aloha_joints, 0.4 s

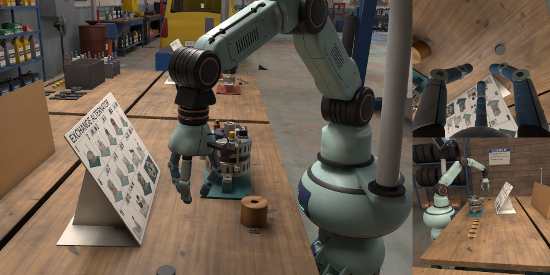R joints -48 37 73 -5 67 28, 406 436 168, 1 0 -100, 93 36 1, 36, tips 0 -27 146, 22 13 146, -22 13 146. Torso joints 309. Base. Camera 338 1166 536, 5 -94 -32, -100 -6 3
[-0.830, 0.639, 1.268, -0.085, 1.168, 0.488, 0.25, 0.000, -0.027, 0.146, 0.022, 0.013, 0.146, -0.022, 0.013, 0.146, 0.309, 0.000, 0.000, 0.000]

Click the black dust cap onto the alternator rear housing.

[-0.826, 0.872, 1.033, -0.074, 1.169, 0.296, 0.38, 0.000, -0.035, 0.146, 0.031, 0.017, 0.146, -0.030, 0.017, 0.146, 0.309, 0.000, 0.000, 0.000]
